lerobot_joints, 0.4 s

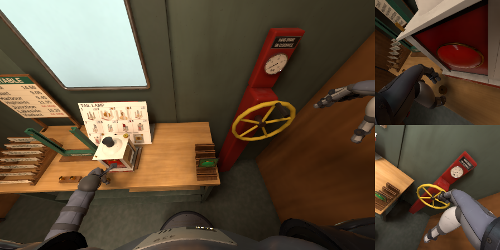R joints -20 76 70 132 93 -104 30, 330 -400 532, 0 0 -100, 100 0 0, 96, tips 15 -12 123, 21 106 124, 4 106 125, -13 107 122, -28 104 102. L joints -21 28 5 103 -2 -60 58, 374 447 36, 1 -1 -100, -70 -72 0, 42, tips 15 -18 125, 23 -75 125, 6 -75 125, -10 -41 66, -21 -39 59. Torso joints 883. Base. Camera 127 -4 770, 65 -3 -76, -5 -100 0
{"right_j1.pos": -20.2, "right_j2.pos": 76.4, "right_j3.pos": 70.1, "right_j4.pos": 132.3, "right_j5.pos": 92.8, "right_j6.pos": -103.9, "right_j7.pos": 30.4, "right_grip.pos": 100, "right_thumb_x.pos": 15.0, "right_thumb_y.pos": -12.1, "right_thumb_z.pos": 123.0, "right_index_x.pos": 21.1, "right_index_y.pos": 105.7, "right_index_z.pos": 124.2, "right_middle_x.pos": 4.0, "right_middle_y.pos": 106.3, "right_middle_z.pos": 125.3, "right_ring_x.pos": -12.5, "right_ring_y.pos": 106.6, "right_ring_z.pos": 121.7, "right_little_x.pos": -28.1, "right_little_y.pos": 104.4, "right_little_z.pos": 102.2, "left_j1.pos": -21.4, "left_j2.pos": 28.5, "left_j3.pos": 5.4, "left_j4.pos": 103.4, "left_j5.pos": -1.9, "left_j6.pos": -59.5, "left_j7.pos": 57.9, "left_grip.pos": 43, "left_thumb_x.pos": 14.7, "left_thumb_y.pos": -18.3, "left_thumb_z.pos": 124.9, "left_index_x.pos": 23.4, "left_index_y.pos": -74.9, "left_index_z.pos": 125.1, "left_middle_x.pos": 6.3, "left_middle_y.pos": -75.2, "left_middle_z.pos": 125.4, "left_ring_x.pos": -9.6, "left_ring_y.pos": -40.5, "left_ring_z.pos": 65.7, "left_little_x.pos": -21.5, "left_little_y.pos": -39.4, "left_little_z.pos": 59.2, "t1.pos": 882.6, "forward.pos": 0.0, "left.pos": 0.0, "turn_left.pos": 0.0}

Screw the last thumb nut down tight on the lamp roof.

{"right_j1.pos": -20.2, "right_j2.pos": 76.4, "right_j3.pos": 70.2, "right_j4.pos": 132.3, "right_j5.pos": 92.8, "right_j6.pos": -103.9, "right_j7.pos": 30.4, "right_grip.pos": 100, "right_thumb_x.pos": 14.9, "right_thumb_y.pos": -12.0, "right_thumb_z.pos": 123.1, "right_index_x.pos": 21.1, "right_index_y.pos": 105.6, "right_index_z.pos": 124.3, "right_middle_x.pos": 3.9, "right_middle_y.pos": 106.3, "right_middle_z.pos": 125.3, "right_ring_x.pos": -12.6, "right_ring_y.pos": 106.6, "right_ring_z.pos": 121.6, "right_little_x.pos": -28.2, "right_little_y.pos": 104.3, "right_little_z.pos": 102.2, "left_j1.pos": -20.5, "left_j2.pos": 27.3, "left_j3.pos": 4.4, "left_j4.pos": 100.0, "left_j5.pos": -3.9, "left_j6.pos": -57.2, "left_j7.pos": 58.2, "left_grip.pos": 32, "left_thumb_x.pos": 14.9, "left_thumb_y.pos": -23.8, "left_thumb_z.pos": 124.7, "left_index_x.pos": 23.4, "left_index_y.pos": -71.3, "left_index_z.pos": 125.7, "left_middle_x.pos": 6.2, "left_middle_y.pos": -71.8, "left_middle_z.pos": 125.2, "left_ring_x.pos": -10.5, "left_ring_y.pos": -40.5, "left_ring_z.pos": 65.7, "left_little_x.pos": -21.5, "left_little_y.pos": -38.4, "left_little_z.pos": 59.2, "t1.pos": 882.5, "forward.pos": 0.0, "left.pos": 0.0, "turn_left.pos": 0.0}
